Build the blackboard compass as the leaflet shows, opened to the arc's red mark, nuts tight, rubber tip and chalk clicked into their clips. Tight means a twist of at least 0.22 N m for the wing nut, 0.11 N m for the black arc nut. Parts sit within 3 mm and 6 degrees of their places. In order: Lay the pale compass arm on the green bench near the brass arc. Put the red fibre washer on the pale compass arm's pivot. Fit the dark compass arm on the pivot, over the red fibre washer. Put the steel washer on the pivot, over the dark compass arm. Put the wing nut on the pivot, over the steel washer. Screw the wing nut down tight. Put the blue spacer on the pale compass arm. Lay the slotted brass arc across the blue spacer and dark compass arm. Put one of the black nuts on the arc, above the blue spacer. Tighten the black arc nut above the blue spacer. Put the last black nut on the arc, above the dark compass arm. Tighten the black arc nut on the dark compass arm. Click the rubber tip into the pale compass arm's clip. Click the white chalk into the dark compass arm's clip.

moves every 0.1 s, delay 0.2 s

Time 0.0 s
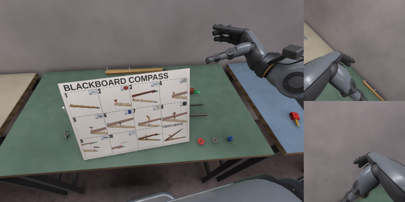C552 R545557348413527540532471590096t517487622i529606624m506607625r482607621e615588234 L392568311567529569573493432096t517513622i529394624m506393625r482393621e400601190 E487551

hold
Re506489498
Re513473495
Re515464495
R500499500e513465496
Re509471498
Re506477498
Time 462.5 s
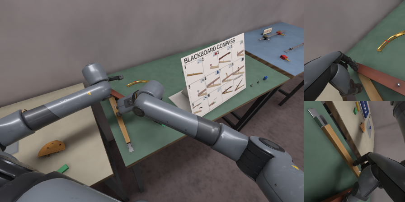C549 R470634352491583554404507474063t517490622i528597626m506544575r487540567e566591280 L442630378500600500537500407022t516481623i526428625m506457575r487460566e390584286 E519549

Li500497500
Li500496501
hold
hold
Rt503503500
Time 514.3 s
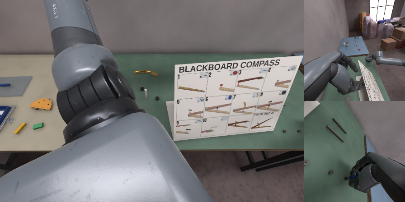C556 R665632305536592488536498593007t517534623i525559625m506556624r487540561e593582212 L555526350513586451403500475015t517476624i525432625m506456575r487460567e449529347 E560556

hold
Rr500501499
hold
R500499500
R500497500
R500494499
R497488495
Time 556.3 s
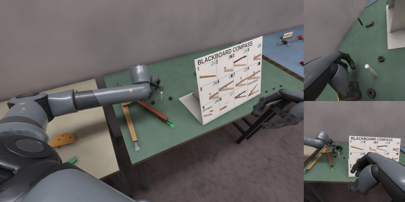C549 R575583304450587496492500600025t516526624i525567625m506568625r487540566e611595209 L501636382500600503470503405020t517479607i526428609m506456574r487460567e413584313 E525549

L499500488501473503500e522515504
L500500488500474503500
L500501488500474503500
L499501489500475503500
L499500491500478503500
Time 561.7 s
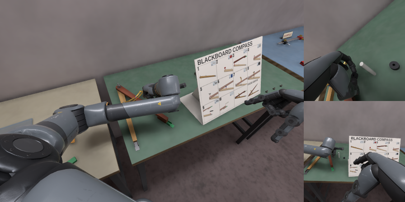C549 R575583304450587496492500600069t517488622i529604624m506543576r487540566e611595209 L499637369489599500555506417005t516470607i525442609m506455563r487458557e434598314 E525549

L485480496500505500500
L477475494500508500500e471487497
L467474492500510500500e459483492
L458477490499511500500e450480484
L452488489499512500500e444477474
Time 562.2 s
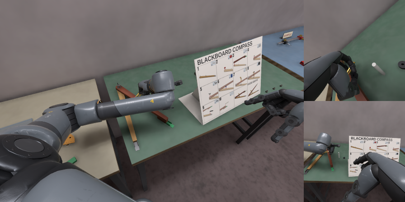C549 R575583304450587496492500600070t517488622i529604624m506543575r487540566e611595209 L493629368490599501549506413005t516470607i525442609m506455563r487458557e426595313 E525549

L450498488500512500500e442472466
L455507489500511500500
L463511491500509500500
L475511494500506500500
L485509496500504501500
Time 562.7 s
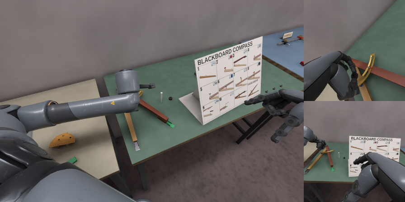C549 R575583304450587496492500600070t517488622i529604624m506543575r487540566e611595209 L469625363491600502529505404005t516470607i525442609m506455563r487458557e397582299 E525549

L493506498
L497502500t504490496r500499499
hold
hold
L503502502
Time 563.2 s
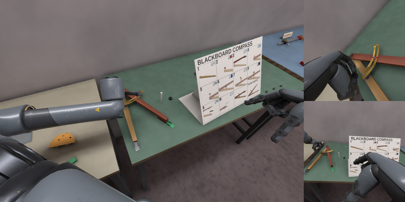C549 R575583304450587496492500600070t517488622i529604624m506543575r487540566e611595209 L461628361490599503522505403005t516470607i525441609m506455563r486457557e390576292 E525549

L505504504
L506506506500500499500
L506507506
L504506504
L502504501501500500500
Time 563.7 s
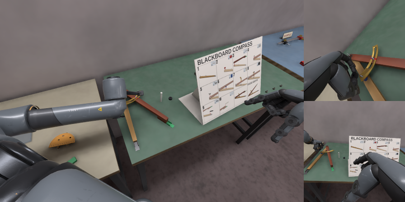C549 R575583304450587496492500600070t517488622i529604624m506543575r487540566e611595209 L462631363491600503522505403005t517470607i525441609m506455563r486457556e392579294 E525549

hold
hold
hold
L500502500
L500504500
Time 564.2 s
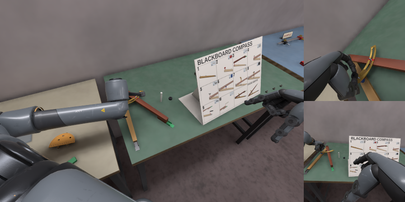C549 R575583304450587496492500600070t517488622i529604624m506543575r487540566e611595209 L463632363491600504522506403005t517470607i525441609m506455563r486457556e393580294 E525549

L499506499
L499507499
L500506500
L500505500
hold
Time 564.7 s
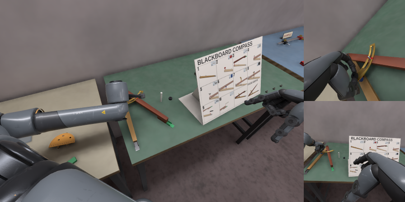C549 R575583304450587496492500600070t517488622i529604624m506543575r487540566e611595209 L463635363491599504522506403005t517470607i525441609m506455563r486457556e393581294 E525549

hold
hold
L500502500498500497500e498496499
L500502500497500495500e496494498
L499501500498500494500
L500501500498500494500
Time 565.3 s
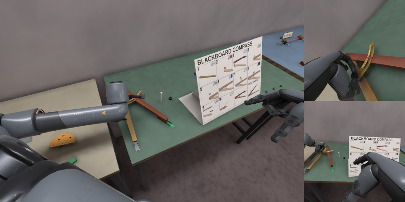C549 R575583304450587496492500600070t517488622i529604624m506543575r487540566e611595209 L463635363492600503523505403005t517470607i525441609m506455563r486457556e393580293 E525549

L500501500498500496500
hold
hold
R497501502500499499500 L500501500500504500500
R494503504501499498500t500502501i500498501 L500501500500509500500
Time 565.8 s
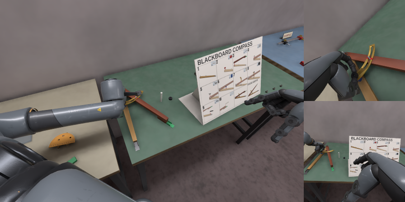C549 R575583304450587496492500600070t517488622i529604624m506543575r487540566e611595209 L463635363500600500523500403005t517470607i525441609m506455563r486457556e391579292 E525549

R489504508502498496500t500503501i500497501 L501501500500516500500
R485507511503497494500t500507502i500492502m500500497r500500498 L501501500499522500500
R481509514504496493500t500504501i500497500m500501500r500500501 L501501501499525500500
R478510515505495492500t500504501i500497501r500500501 L501501501500524500500e492473497
R477510516505495491500i500501499m500500502 L501501500500519500500
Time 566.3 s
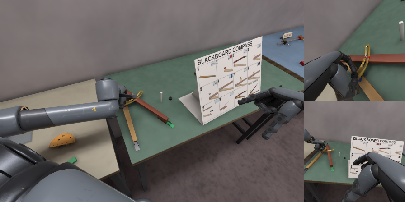C549 R570586308457590497488497599062t517492624i528598626m506544573r487540566e612594214 L464635363500600500496500400005t517470607i525441609m506455563r486457556e387570289 E525549

R477511517505495491500t500505500i500497500 L501501500500513500500
R477511516505495491500i500498499 L500501500500506500500
R477511516505495491500t499503499i500498498 L500501500
R477511516505495491500t499503500i500497498
R477510516505495492500t500504500
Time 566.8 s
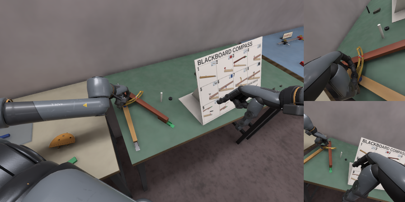C549 R559591316471596501478492597054t518498624i528593627m506544575r487540567e612594221 L464635364501600500471500404005t517470607i525441609m506455563r486457556e385563289 E525549

R477510516505495492500t500505500i500494499
R477511516505495491500i500496500
R476513516506495490500t500504500i500495500
R474515517506494490500t500504500i500495500
R469518518507493489500t500504500
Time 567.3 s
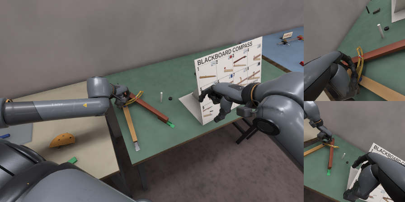C549 R547597325487599507467488594045t517504624i527587625m506544575r487540567e609593233 L464635364501600500471500404005t517470607i525441609m506455563r486457556e385563289 E525549

R466522518508492487500t500503500
R462526519508491485500t500503500
R459530520509491484500
R457532520510491483500t500501500i500496500m500500499r500500499
R458531519510490484500t500505500i499492499m500500497r500500498
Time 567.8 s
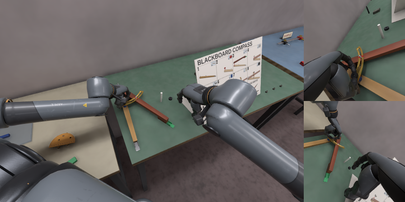C549 R529610337511597521450487585037t517509624i527582625m506544575r487540567e598595250 L464635364501600500471500404005t517470607i525441609m506455563r486457556e385563289 E525549

R463527517508491486500t500499500i500499500m500500499r500501500
R469523515507493488500t499500500i500504500m500500501r500500501
R477517511505495491500
R486511507503496495500
R494506503502498498500
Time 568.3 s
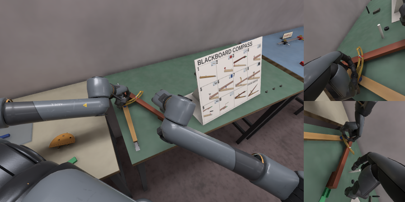C549 R510624346531587539434491574035t517510624i527581625m506544575r487540567e584596262 L464635364501600500471500404005t517470607i525441609m506455563r486457556e385563289 E525549

hold
R500500500
hold
hold
hold
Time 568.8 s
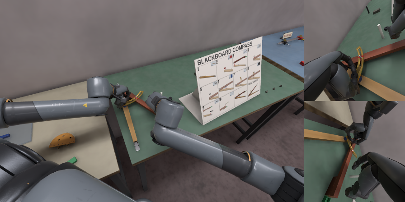C549 R507626348533585541432491573036t516511624i527582625m506544575r487540567e583597263 L464635364501600500471500404005t517470607i525441609m506455563r486457556e385563289 E525549

R501505500
R501511501499499499500
R501514501
R500513501
R500512500
R500510500
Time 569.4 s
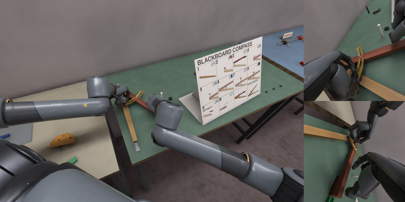C549 R507631348533585541431492572036t516511624i527582625m506544575r487540567e582598262 L464635364501600500471500404005t517470607i525441609m506455563r486457556e385563289 E525549

R501510499t501500500
R501511500t502501500
R502511500
R502511500t503501500
Rt504501500
Ri500500501
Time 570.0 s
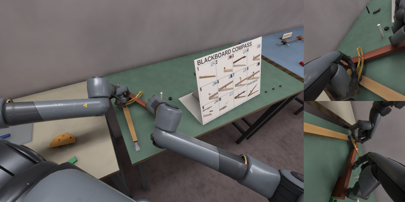C549 R507632349533584542431491572036t514510623i527582625m506544575r487540567e582599262 L464636364501600500471500404005t517470607i525441609m506455563r486457556e385563289 E525549

Rt505502501 L500501501499502500500
R502511500498500499500 L501501501499508500500
Rt506502500 L501501501500517500500
Rt506502500 L502502500500528500500
Ri500501500 L503502500499536501500
Rt506503501 L502502501499536501500
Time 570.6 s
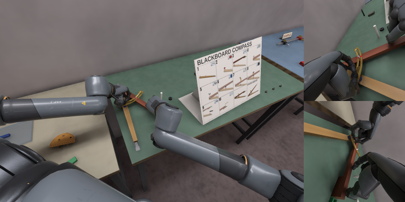C549 R507632349533584543431491572036t515510624i527581625m506544575r487540567e582599262 L464635364501600500460500409005t517470607i525441609m506455563r486457556e385559290 E525549

L501502501500531500500
Rt507503501 L500502501500528500500
L500502501499529501500
L501502501499532501500
Rt507502500 L501501500499536500500
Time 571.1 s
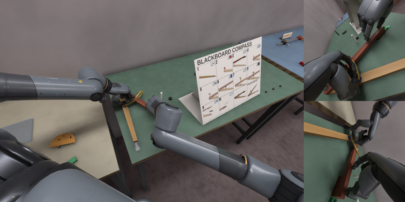C549 R507632349534584542431491572035t515511624i527582625m506544575r487540567e582599262 L464636364500600500412500452005t517470607i525441609m506455563r486457556e389547297 E525549

Rt508502500 L501501500500540500500
L502501500500545500500
L501501500500548500500
L501501499500550501500
L500501499500551501500
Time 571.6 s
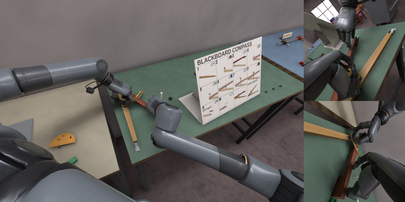C549 R507632349534584542431492572036t516510624i527582625m506544575r487540567e582599262 L465635364500600500403500523005t517470607i525441609m506455563r486457556e395564305 E525549

Rt509503500 L500501499500550501500
L500502499500550502500
L499502499500549502500
L499501500500543501500e522495518
L499501500500532501500e514485515
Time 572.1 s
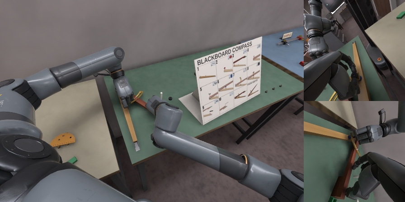C549 R507632349534584542431492572036t516510623i527582625m506544575r487540567e582598262 L466635362500600500461500592006t517471607i525441609m506455563r486457556e411573318 E525549

L499501501501520501500t501494498i500505497e507484510
Rt509503501 L499502501501510501500t500499500i500501500
Lt500501500i500499500
Lt500502500i500499500
Lt500502500i500498500
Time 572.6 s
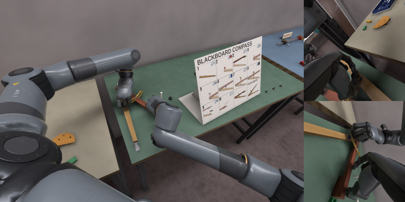C549 R507631349534584542431492572035t516511623i527582625m506544575r487540567e582598262 L466635362500600500503500600006t517471608i525441609m506455563r486457556e415568322 E525549

Lt500503500i500497500
Rt509502500 Lt500507500i501491500m500501503r500501503
Li501493500m500500506r500501505
Lt500501500m500500506r500501505
Lm500500506r500501505
